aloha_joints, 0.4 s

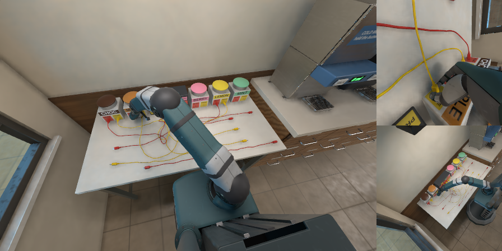R joints -34 53 79 14 -76, 647 367 34, 60 -30 -75, -3 92 -39, 8, tips 17 31 124, 15 64 125, 7 45 63. Torso joints 612. Base. Head -12 55. Camera 11 158 733, 56 -12 -82, -21 -98 0
[-0.600, 0.917, 1.385, 0.251, -1.327, 0.08, 0.017, 0.031, 0.124, 0.015, 0.064, 0.125, 0.007, 0.045, 0.063, 0.612, 0.000, 0.000, 0.000, -0.211, 0.959]

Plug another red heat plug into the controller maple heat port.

[-0.613, 0.883, 1.414, 0.254, -1.288, 0.13, 0.016, 0.028, 0.125, 0.015, 0.066, 0.125, 0.007, 0.043, 0.070, 0.612, 0.000, 0.000, 0.001, -0.208, 0.957]
